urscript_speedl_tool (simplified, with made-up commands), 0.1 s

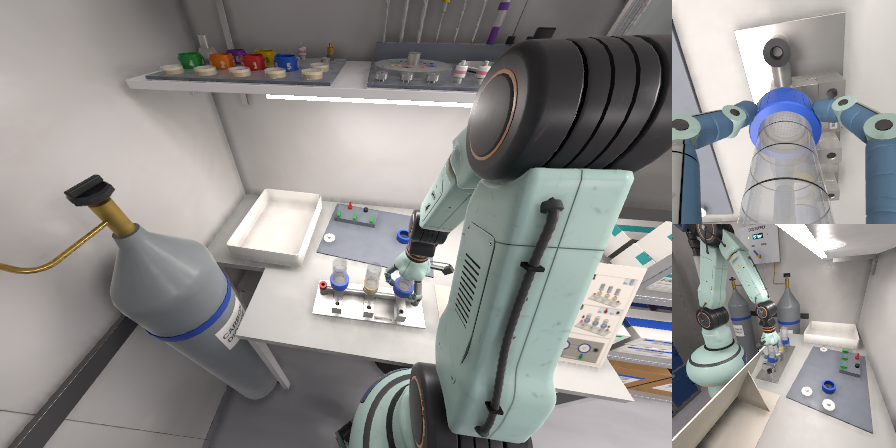R 211 612 368, 0 100 0, -72 0 -70, 51, tips 0 -32 145, 30 17 146, -29 18 145. Base. Camera 724, 0 69 72, 100 0 0

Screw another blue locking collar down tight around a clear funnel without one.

speedl(in_tool([0.001, 0.000, -0.003, 0.00, 0.00, 1.98]), a=5)
rq_move(189)
set_thumb([0.000, 0.000, 0.000])
set_index([0.000, 0.000, 0.000])
set_middle([0.000, 0.000, 0.000])
set_base([0.000, 0.000, 0.00])
